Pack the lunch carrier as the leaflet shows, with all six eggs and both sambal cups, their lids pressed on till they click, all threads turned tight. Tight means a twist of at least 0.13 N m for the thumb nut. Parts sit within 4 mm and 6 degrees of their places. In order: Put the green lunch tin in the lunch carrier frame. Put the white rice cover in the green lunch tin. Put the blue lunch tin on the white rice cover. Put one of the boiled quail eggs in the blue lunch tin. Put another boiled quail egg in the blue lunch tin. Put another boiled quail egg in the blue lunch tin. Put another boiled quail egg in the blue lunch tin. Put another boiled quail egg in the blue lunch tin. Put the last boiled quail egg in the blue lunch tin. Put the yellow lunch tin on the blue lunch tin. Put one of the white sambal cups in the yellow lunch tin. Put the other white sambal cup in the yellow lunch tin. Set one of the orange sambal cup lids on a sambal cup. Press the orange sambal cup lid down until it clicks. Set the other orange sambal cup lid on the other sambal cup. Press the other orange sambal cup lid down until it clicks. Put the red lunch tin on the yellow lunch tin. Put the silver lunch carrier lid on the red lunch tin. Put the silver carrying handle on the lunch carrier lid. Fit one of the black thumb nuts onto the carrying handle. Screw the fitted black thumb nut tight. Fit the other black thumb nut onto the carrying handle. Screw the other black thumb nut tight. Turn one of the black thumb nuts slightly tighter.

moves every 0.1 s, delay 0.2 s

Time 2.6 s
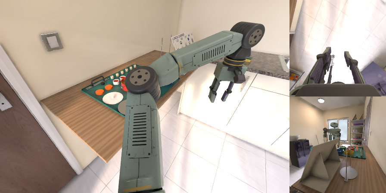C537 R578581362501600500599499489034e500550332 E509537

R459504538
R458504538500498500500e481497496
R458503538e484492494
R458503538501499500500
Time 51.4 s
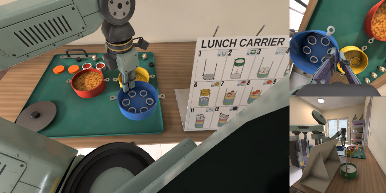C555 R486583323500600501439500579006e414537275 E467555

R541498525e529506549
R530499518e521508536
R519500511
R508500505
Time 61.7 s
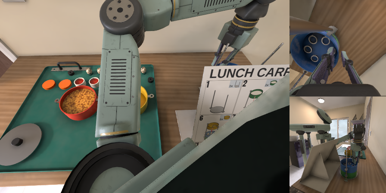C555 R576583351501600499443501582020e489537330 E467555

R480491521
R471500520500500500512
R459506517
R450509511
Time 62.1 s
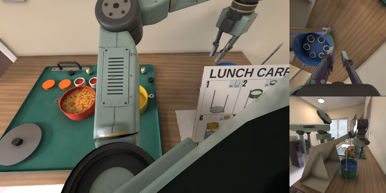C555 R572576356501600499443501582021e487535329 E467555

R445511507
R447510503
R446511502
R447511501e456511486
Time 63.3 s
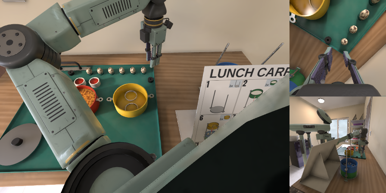C555 R506589363501600500443500582033e434546311 E467555

R495501500
hold
hold
R500500500
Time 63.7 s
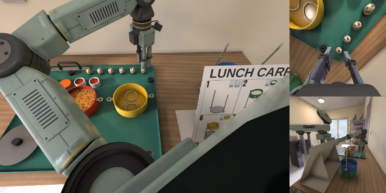C555 R499590362500600500443500582033e429547308 E467555

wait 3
R501502501499500502500
R501506502497500505500
R502511504495501508500
R503516505494501510500
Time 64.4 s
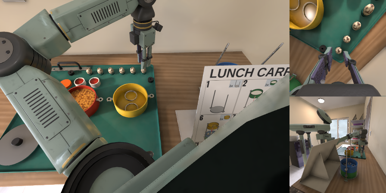C555 R499591363498600499443500582033e430547308 E467555

R503519504494500509500
R502519503496500506500
R500515501498500503500
R500510500
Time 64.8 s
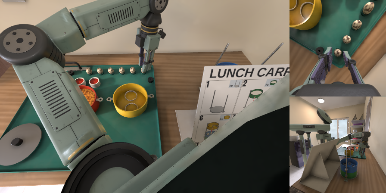C555 R500598364486598490443500582033e437546315 E467555

R500506500
hold
hold
R500499500500500500490
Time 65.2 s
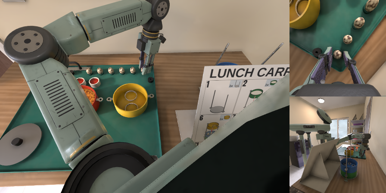C555 R500602365484598489443500582033e438548316 E467555

hold
hold
hold
hold
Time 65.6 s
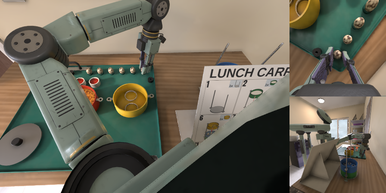C555 R500601365484598489443500582024e438548316 E467555

hold
R500491500
R501481500
R506474499
R513475498500501500500
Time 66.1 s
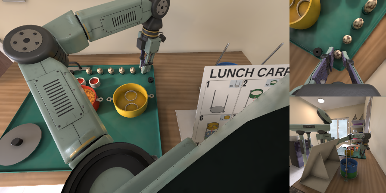C555 R500600365484598489443500582024e438547316 E467555

R528476496500503500500
R542478494500504500500
R551481492500505500500
R554483492500505500500
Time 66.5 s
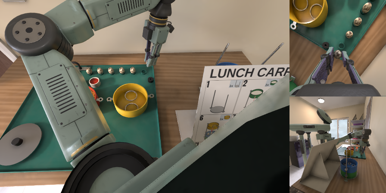C555 R508588363484598490445500584024e443542317 E467555

R555484492500505500500
R555485492500505500500
R554485491500505500500
R554486491500505499500
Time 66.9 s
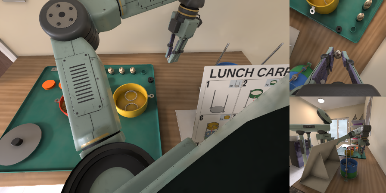C555 R531581360483598491452500588024e460537324 E467555

R553487489500505499500
R553488486500505500500
R553490481501506500500
R550494477501506500500
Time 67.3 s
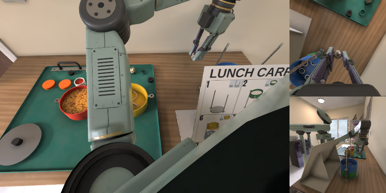C555 R554575356483598492458500591024e480535328 E467555

R539501472500506499500
R529506469500505499500
R515508474500503499500
R505506482500502500500
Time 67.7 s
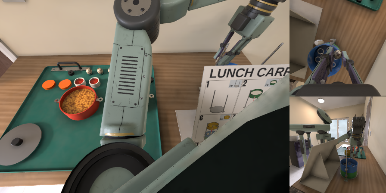C555 R573574345482598493466500594024e498533328 E467555

R500504491
hold
hold
hold
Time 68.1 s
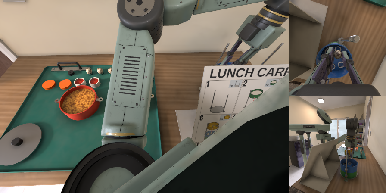C555 R576576338481598494469499595024e499533328 E467555

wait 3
R500510500
R500520500
R499526501
R499525501
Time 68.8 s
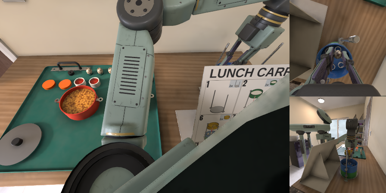C555 R576577339482598494469500595024e499534329 E467555

R499518500
R499511500
R500505500
R500502500
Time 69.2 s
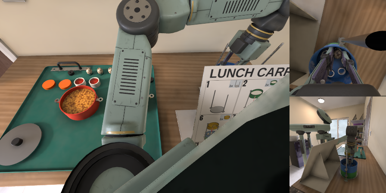C555 R575586339481598494469500595024e498538331 E467555

hold
hold
hold
R500500500500500500504
hold
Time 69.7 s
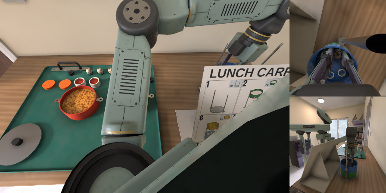C555 R575588339482598494469500595024e497539331 E467555

R500495500
R500486500
R500475501
R500468502
